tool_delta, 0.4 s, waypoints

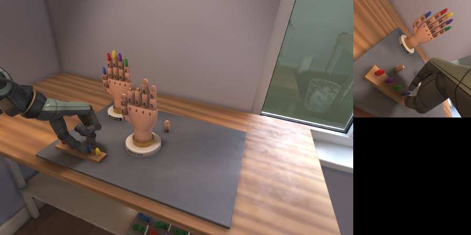R -234 389 477, 35 93 -9, 49 -10 87, 6, tips 19 38 148, 21 74 150, 8 52 89, -13 48 80. Base. Camera 1206, 3 52 85, 100 -6 0

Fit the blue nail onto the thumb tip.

R501500501500500500494t501510497i501489497m500500498r500500497 B500500500
